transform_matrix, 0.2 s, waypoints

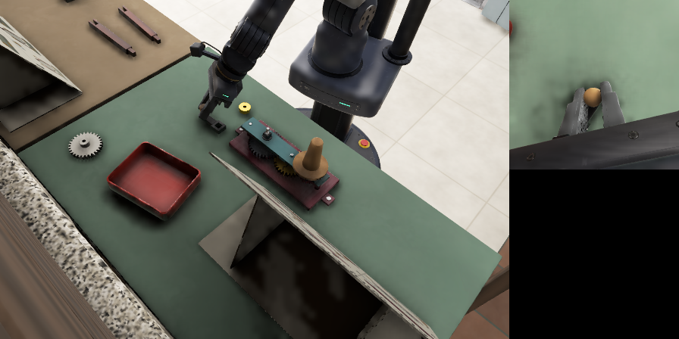R 473 -188 29, 30 -36 -88, -82 -57 -4, 18. Base. Camera 1043 220 761, -53 -24 -81, -48 87 6
matrix: 0.492 -0.817 0.299 0.473 -0.734 -0.575 -0.362 -0.188 0.468 -0.041 -0.883 0.029; gripper: 0.018
base: 0.000 0.000 0.000

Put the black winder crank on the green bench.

matrix: 0.493 -0.817 0.299 0.473 -0.734 -0.575 -0.361 -0.188 0.467 -0.041 -0.883 0.029; gripper: 0.000
